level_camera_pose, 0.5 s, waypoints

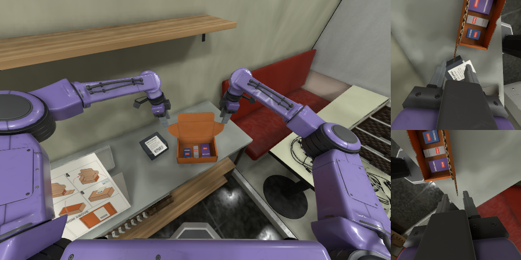R 145 466 476, -14 99 -1, -6 0 100, 35. L -146 467 459, 13 99 0, 6 -1 -100, 46. Base. Camera 682, 0 76 65, 100 0 0
R536616369486599499494500600035 L463617365513599500506499400046 B500500500

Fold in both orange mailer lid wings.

R542616373486599499498500600035 L469616371513599500502500400046 B479499529
